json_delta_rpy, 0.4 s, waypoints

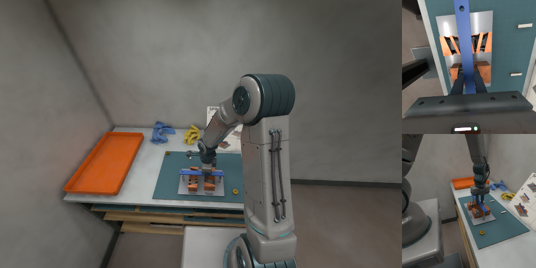R 431 138 913, 0 0 -100, 100 -1 0, 23. Base. Camera 6 153 1594, 73 2 -69, 3 -100 0

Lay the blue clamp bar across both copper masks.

{"arm": {"position": {"x": -0.5, "y": -0.1, "z": -3.3}, "rotation": {"roll": 0.1, "pitch": 0.1, "yaw": 0.0}, "grip": 0.11}}
